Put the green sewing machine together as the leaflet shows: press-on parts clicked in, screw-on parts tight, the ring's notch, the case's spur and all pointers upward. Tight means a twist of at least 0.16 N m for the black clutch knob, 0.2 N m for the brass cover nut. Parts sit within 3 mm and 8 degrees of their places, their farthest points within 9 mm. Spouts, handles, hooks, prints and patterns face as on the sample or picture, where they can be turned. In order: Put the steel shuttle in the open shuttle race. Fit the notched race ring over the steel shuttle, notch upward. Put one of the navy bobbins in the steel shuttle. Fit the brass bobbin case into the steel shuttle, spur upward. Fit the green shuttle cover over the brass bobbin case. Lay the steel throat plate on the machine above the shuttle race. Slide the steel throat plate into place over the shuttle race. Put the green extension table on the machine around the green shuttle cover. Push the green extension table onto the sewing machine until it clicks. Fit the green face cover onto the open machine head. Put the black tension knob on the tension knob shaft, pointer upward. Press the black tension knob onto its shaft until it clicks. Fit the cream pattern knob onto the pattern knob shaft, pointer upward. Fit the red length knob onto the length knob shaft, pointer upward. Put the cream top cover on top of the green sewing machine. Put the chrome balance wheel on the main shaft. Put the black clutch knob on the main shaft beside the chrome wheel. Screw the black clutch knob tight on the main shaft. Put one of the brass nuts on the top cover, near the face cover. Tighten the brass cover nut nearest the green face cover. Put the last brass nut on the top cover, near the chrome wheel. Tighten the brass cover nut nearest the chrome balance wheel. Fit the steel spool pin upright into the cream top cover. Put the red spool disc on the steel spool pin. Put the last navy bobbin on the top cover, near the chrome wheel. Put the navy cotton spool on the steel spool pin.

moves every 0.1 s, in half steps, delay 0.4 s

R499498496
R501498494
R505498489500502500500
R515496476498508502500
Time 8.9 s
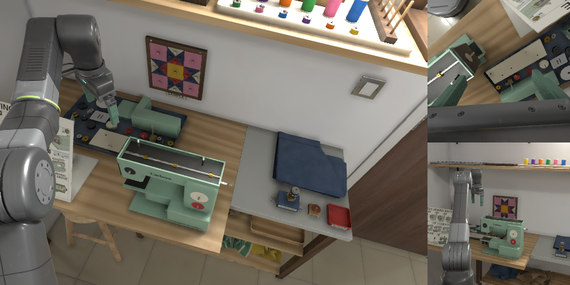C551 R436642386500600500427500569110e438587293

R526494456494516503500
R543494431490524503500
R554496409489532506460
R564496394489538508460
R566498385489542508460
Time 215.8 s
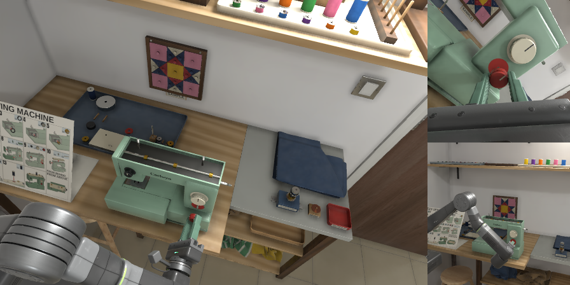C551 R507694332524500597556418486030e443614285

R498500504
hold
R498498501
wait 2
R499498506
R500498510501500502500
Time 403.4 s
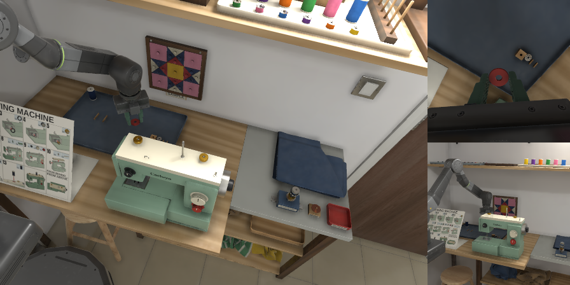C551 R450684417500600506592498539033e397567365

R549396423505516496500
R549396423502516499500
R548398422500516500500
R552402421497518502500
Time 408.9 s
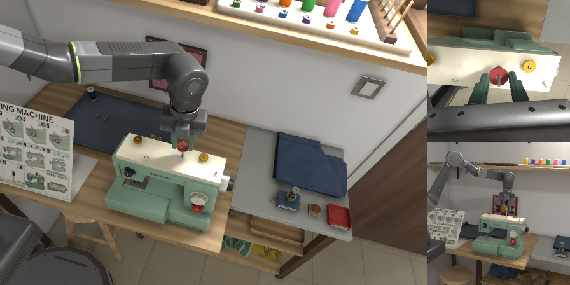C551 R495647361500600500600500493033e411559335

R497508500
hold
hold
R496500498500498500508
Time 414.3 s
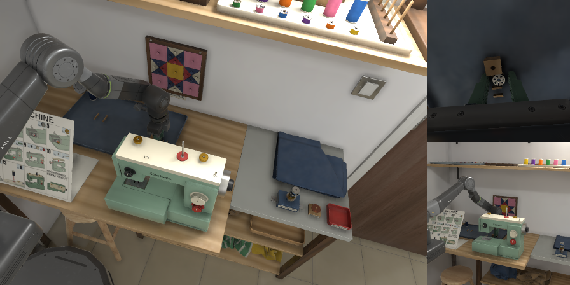C551 R468723430500600501529500596032e415602385

R499498498502500499495
hold
R497498500500500500495
hold
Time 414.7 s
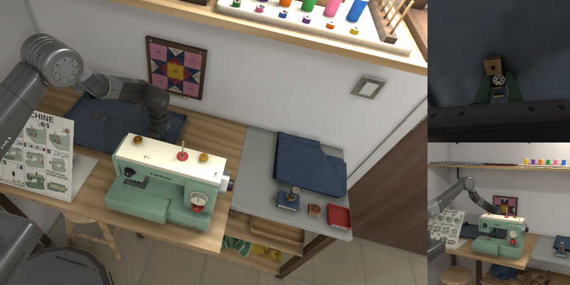C551 R468723429500600500529500596022e415602385

hold
hold
hold
R499492498
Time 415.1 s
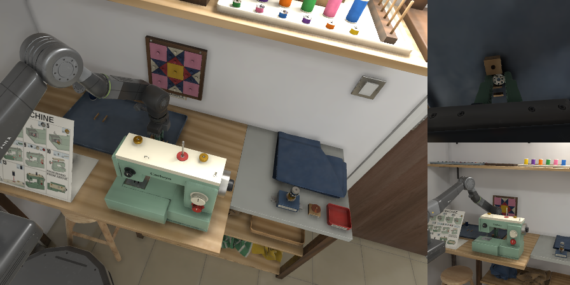C551 R468723430500600500529500596019e415602385

R499480498
R500460497
R503442495501502502500
R514438486503504500500
R530442476504508502500
R547438463505512503500
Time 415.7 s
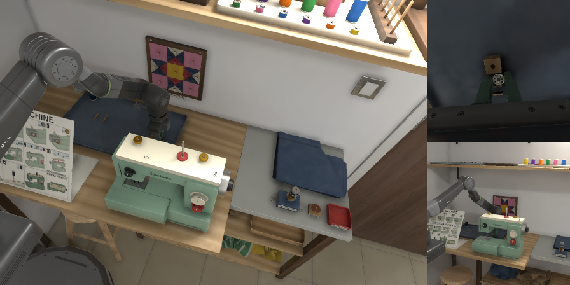C551 R468721430500600500529500596019e415601384

R564428455508514504500
R573422444511516504500
R581418438514518504500
R584418436515520503500
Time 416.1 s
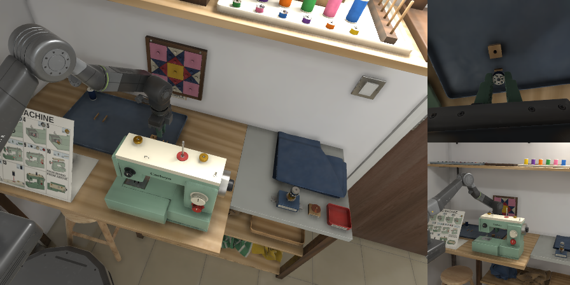C551 R473707426499600503533498594019e416592377

R584420436515518503500
R582418435515518503500
R579414435516518500500
R572408433514520499500
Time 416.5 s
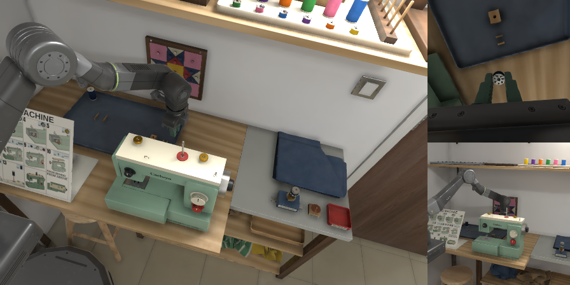C551 R490691414497599512545491589019e423585364

R562404430511520501500
R553404425508518501500
R542404418503518500500
R527408405496520501500
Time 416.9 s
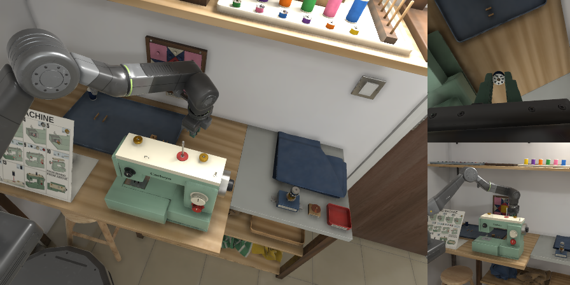C551 R508673400498597524557481580019e429581351

R515420394488520502500
R505440381480520503500
R496458376472518504500
R489480389470514504500
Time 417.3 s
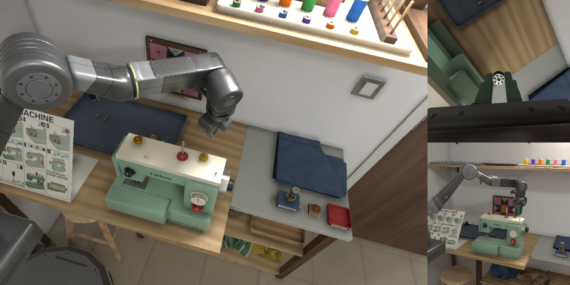C551 R519652383501596528568479570019e430576340

R486496412472512504500
R491514443481508502500
R494526469488504502500
R494522487
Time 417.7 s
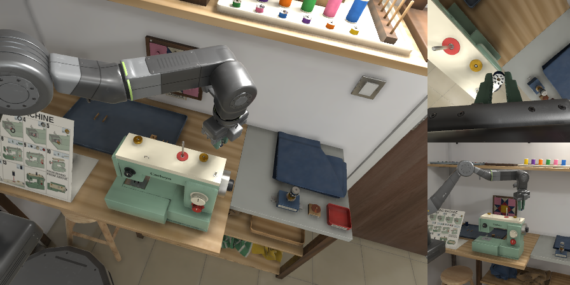C551 R520641361502599515577489563019e428571334

R496514495
hold
hold
hold
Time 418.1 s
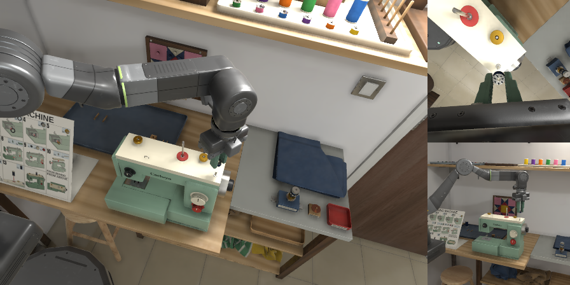C551 R519643347500600501581499559019e428570331

R498502501
R498506501
R500508503
R500508503
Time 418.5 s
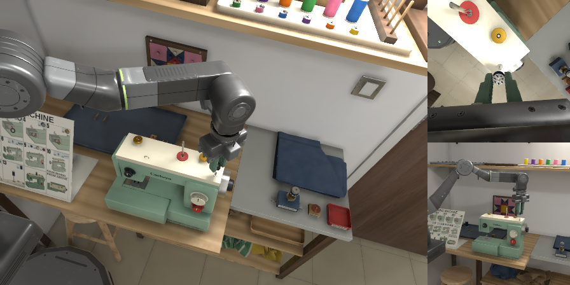C551 R519645347500600500581500559019e428570331

R498510501
R497510500
R497510500
R499510498
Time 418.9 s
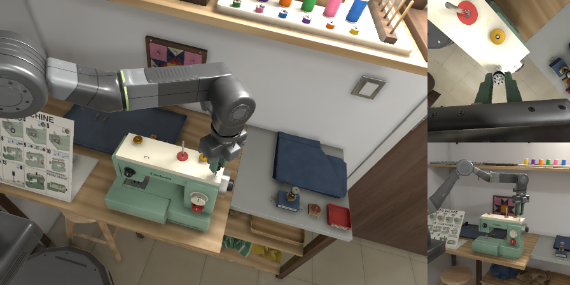C551 R519647347500600500581500559019e428571332

R499508498
R497506500
R497502500
R497502500
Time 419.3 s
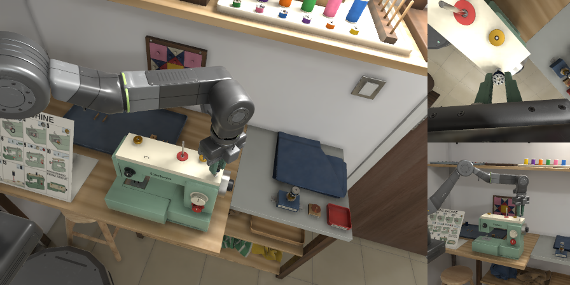C551 R519649347500600500581500559019e429571332

hold
R497502500
R496502498
R498504497
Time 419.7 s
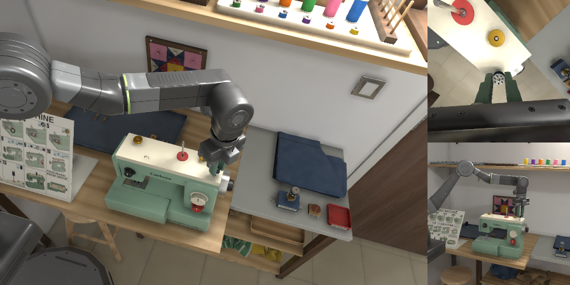C551 R519651347500600500581500559019e429572332

R499502498
R497504500
R497504500
R497506500
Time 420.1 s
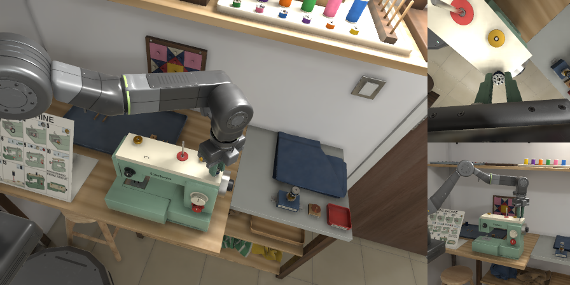C551 R519652347500600500581500559019e430572332

R497508500
R497508500
R497508500
R497508500
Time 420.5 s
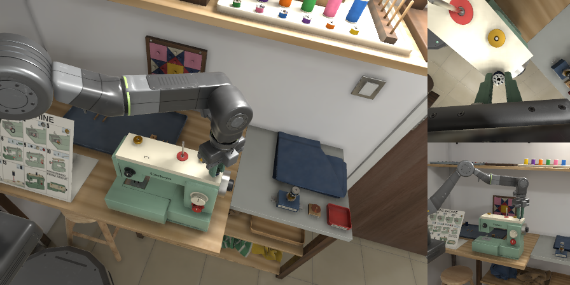C551 R519653347500600500581500559019e430572332

R497508500
hold
R497506500
R497506500
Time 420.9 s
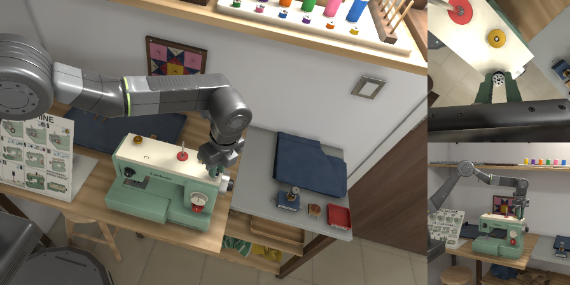C551 R519654347500600500581499559019e430572332

R497506500
hold
R497504500
hold
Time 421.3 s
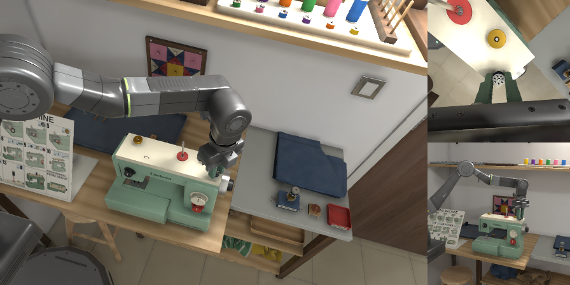C551 R519655347501600500581499559019e430573332

hold
R497500500
R497498500500500500510
R497498500500500500508
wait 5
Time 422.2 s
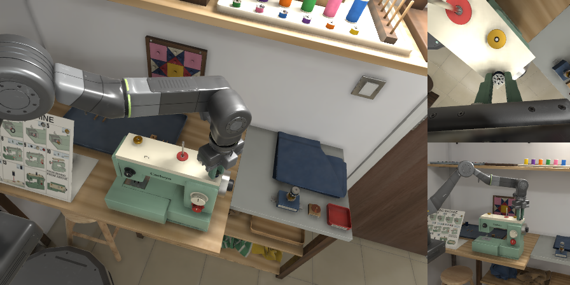C551 R519655347500600500581500559019e430573332

R497490500
R497480500
R498462504
R500448510502498496500
R498454530505492491500
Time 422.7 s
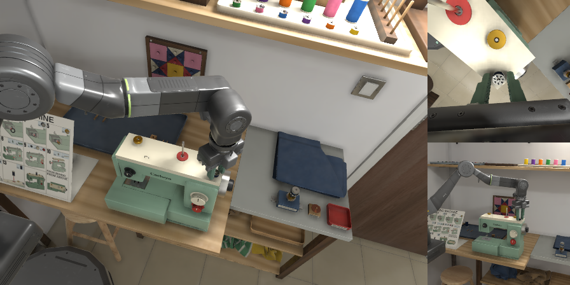C551 R519655347500600500581500559027e430572332

R497468554510484487500
R490478584514478479500
R483486608517472474500
R465496620517470474500
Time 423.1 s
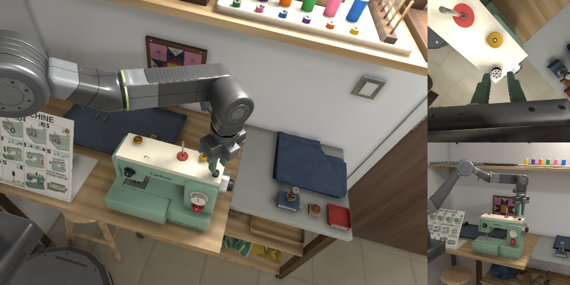C551 R519646351504600502579496561027e427570333

R449510622514470476500
R433526615511472481500
R420538602506474488513
R410546589502476493500
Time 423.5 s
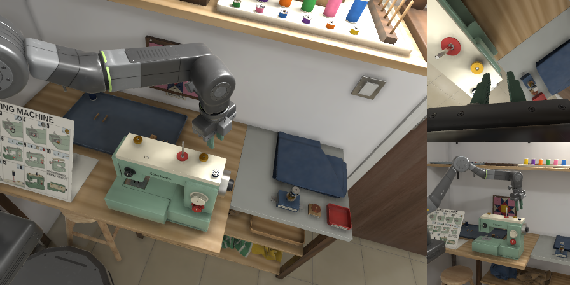C551 R516643373519597515564476573027e418564337

R403550584500478497500
R400554577497480502500
R397554574494480505500
R395552570492480506500
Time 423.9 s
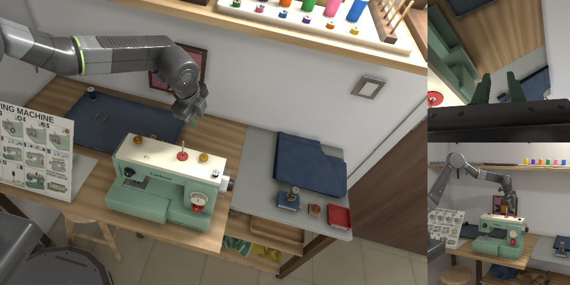C551 R502650393525594524547467582027e410561342

R393550572491480505500
R393546574489480506500
R393542577489478509500
R397538579489480509500
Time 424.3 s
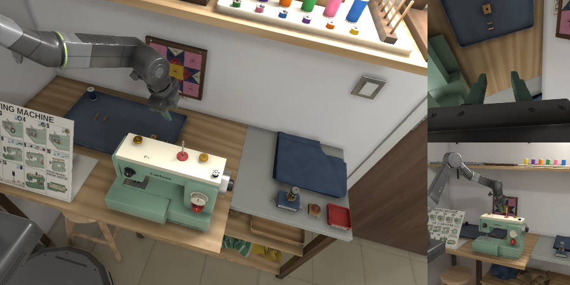C551 R478663412518595523533472590040e401561352

R398536581488480507500
R398532584487480506500
R397528586487480506500
R399526588489482506500
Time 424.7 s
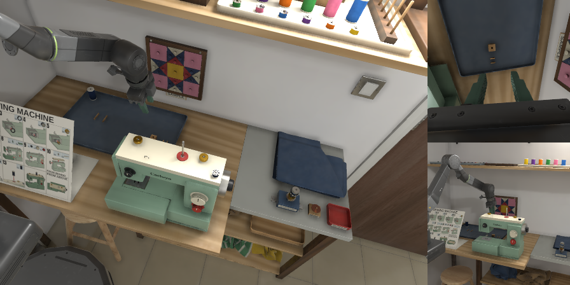C551 R458672427511598518521480596040e396563361

R401526588491482505500
R400526587491480505500
R400526587492480503500
R399528585494482502500
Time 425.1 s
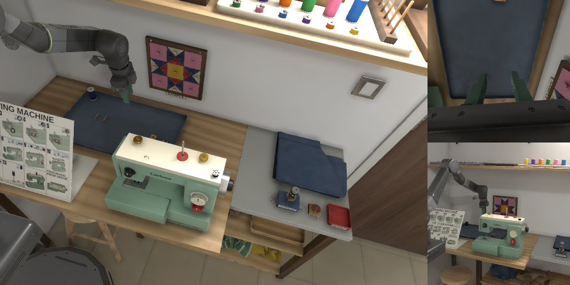C551 R436679446505599509507490599040e388570374

R398532581496482501500
R399536575497480502500
R401536568498480501500
R414536555498484501500
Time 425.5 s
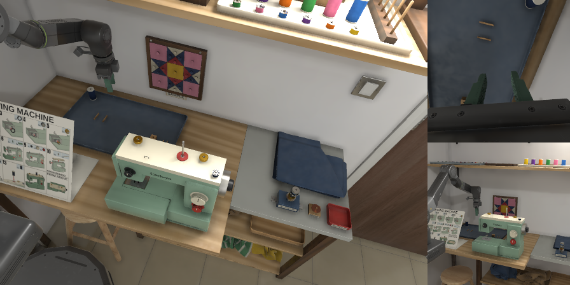C551 R412686468502600502491498600040e377585391

R431536542501488502500
R456538525501492502500
R476536511501496502500
R490526503
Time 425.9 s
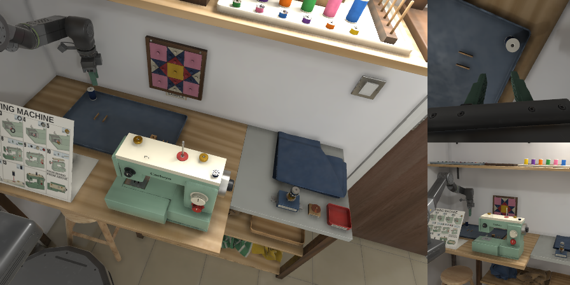C551 R390694483501600500478501597040e366598401

R497514500
hold
hold
R502498499
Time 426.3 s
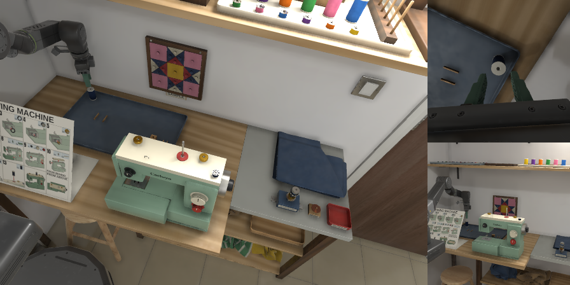C551 R384702487500600500474500597040e363605405

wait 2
R502502496
R502510496
R502522496500498500500
R502534496
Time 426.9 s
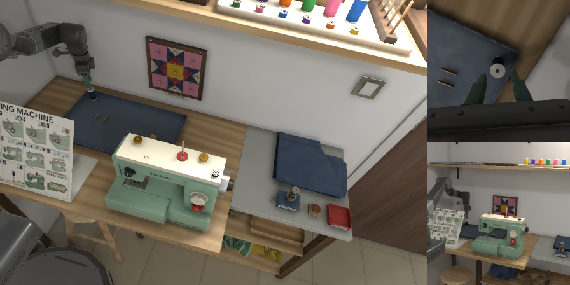C551 R384703487500600500474500597040e363605405

R500542497
R500544497
R500538497
R500528497
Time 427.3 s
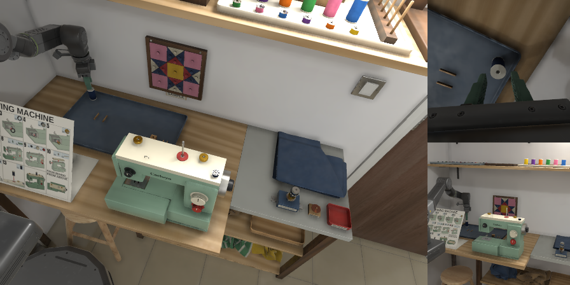C551 R384705487500600500473500596040e363606406

R499518498
R499508498
R500502497
hold
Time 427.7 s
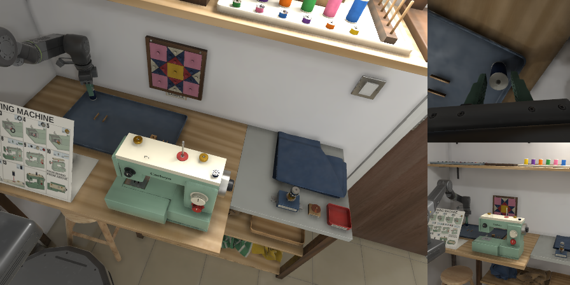C551 R384715486500600500473500596040e363611407

hold
R500498500500500500497
hold
R500498497
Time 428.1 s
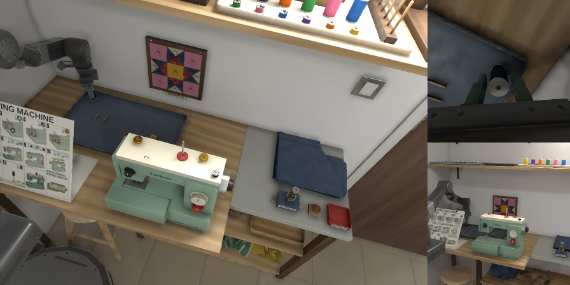C551 R384718486500600500473500596040e363613408

hold
hold
R500498497500500500497
hold
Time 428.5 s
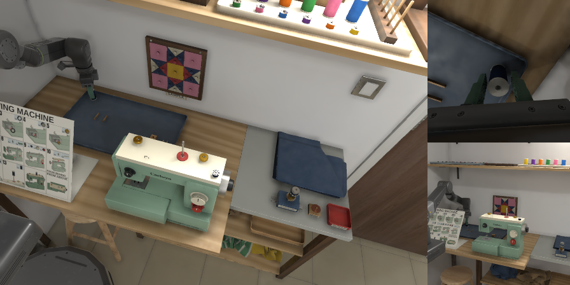C551 R384718487500600500473500596040e363613408

R499498498500500500497
hold
R502498499500500500497
R502498499
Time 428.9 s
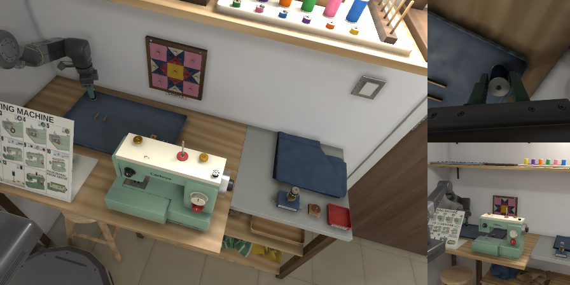C551 R384718486500600500473500596034e363613408

R500500497500500500497
hold
hold
R500498497500500500497
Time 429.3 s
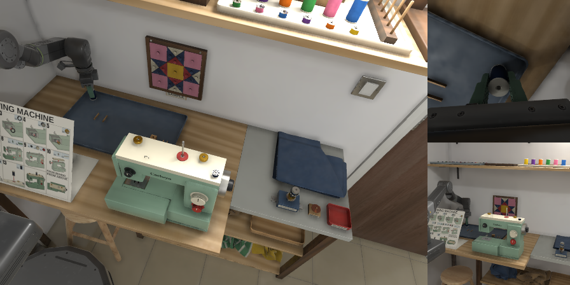C551 R384717487500600500473500596030e363613408

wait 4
R502498499
hold
hold
hold
R500492497
R500480497
R503460495
R507444492500502500500
R518444481500506500500
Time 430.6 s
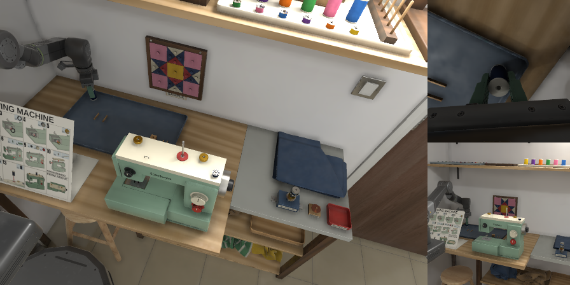C551 R384717486500600500473500596029e363613408

R531452465498508501500
R548452444498512501500
R560448427498516501500
R569442413500518500500
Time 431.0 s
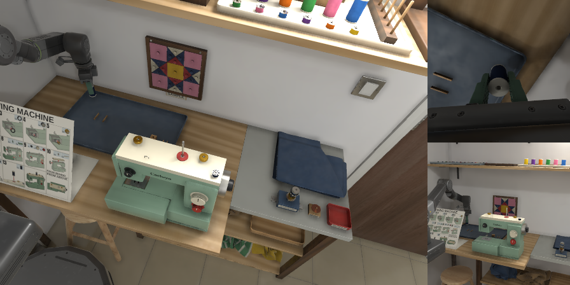C551 R385709485500600500474500597029e364606405

R572442404501520502500
R573442402503520500500
R573444402504520499500
R573442402506520498500
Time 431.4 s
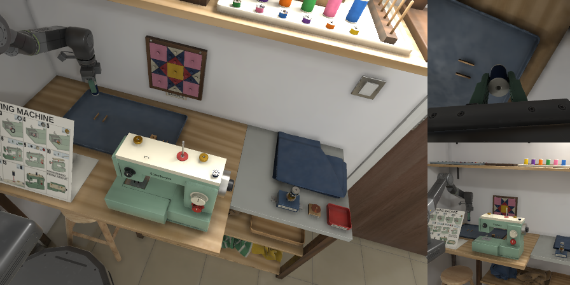C551 R394700475499600499482501598029e369594399

R573442402509520498500
R573442402509520498500
R574442403508520497500
R574440406508522497500
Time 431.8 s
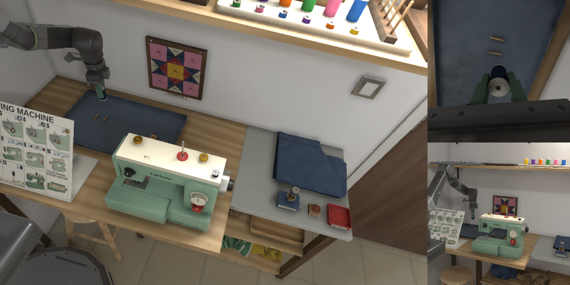C551 R410687454499600502497498600029e377576384

R572438407508522497500
R572436407508520497500
R572434407506520498500
R572432407502522499500
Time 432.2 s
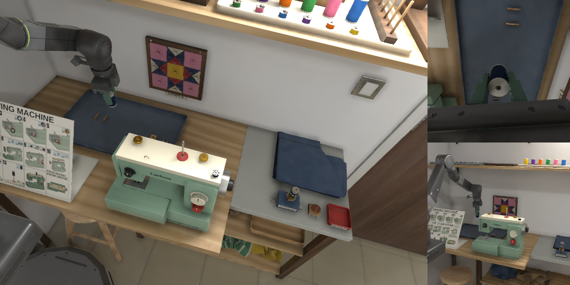C551 R426675433501600509512491599029e382562367

R573432409500522500500
R574430413498522501500
R575428415497522502500
R578428418494520502500
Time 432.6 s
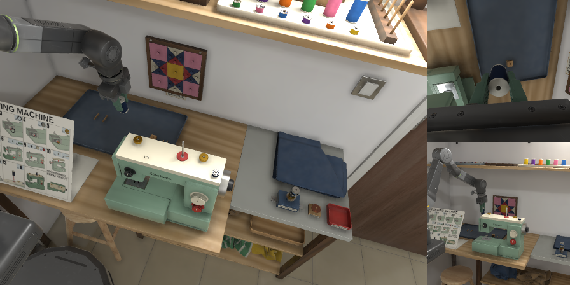C551 R444660411505599515530485594029e385552346

R582428420492520503500
R586432422492522506500
R590436424492522506500
R590440426491520505500
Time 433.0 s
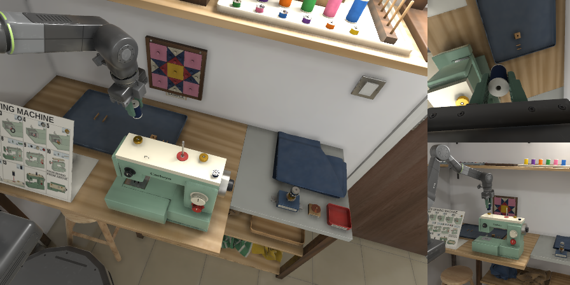C551 R461645392506599513545486588029e388549336

R584446429491520505500
R570462437492518503500
R553480448494514502500
R531500465494508502500
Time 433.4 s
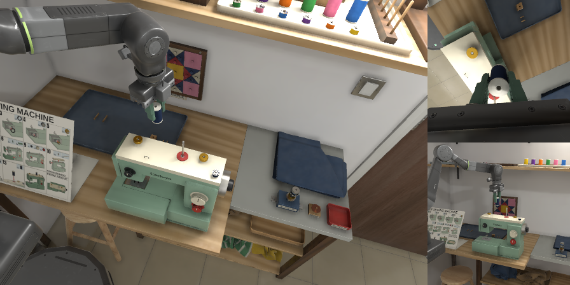C551 R481630375503600506559493580029e398552333

R515516480496504501500
R504518492
R500512497
R499504498
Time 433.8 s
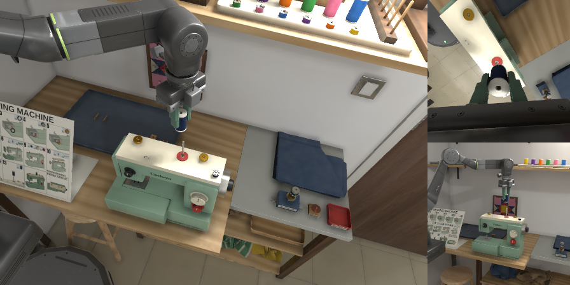C551 R494624364500600502568498574029e406555333

hold
hold
hold
hold
